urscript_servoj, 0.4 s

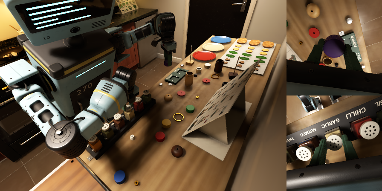R joints 106 9 -81 112 -84 95 -68, 318 34 945, -22 4 -98, 16 99 1, 34. L joints 125 84 -78 130 -76 105 -79, 344 379 1041, 1 0 -100, -79 61 -1, 44. Torso joints 413. Base. Camera 780 -323 1479, -53 56 -64, 77 62 -10
servoj([1.8586, 0.1655, -1.4115, 1.9488, -1.4700, 1.6661, -1.1925]) # right
rq_move(176) # right
servoj([2.1851, 1.4637, -1.3656, 2.2737, -1.3243, 1.8290, -1.3800]) # left
rq_move(154) # left
set_torso([0.413])
set_base([0.000, 0.000, 0.0000])

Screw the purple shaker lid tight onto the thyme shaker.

servoj([1.8293, 0.1694, -1.4406, 1.9444, -1.5081, 1.6454, -1.2065]) # right
rq_move(195) # right
servoj([2.1843, 1.4605, -1.3664, 2.2671, -1.3259, 1.8291, -1.3834]) # left
rq_move(175) # left
set_base([0.000, 0.000, -0.0001])
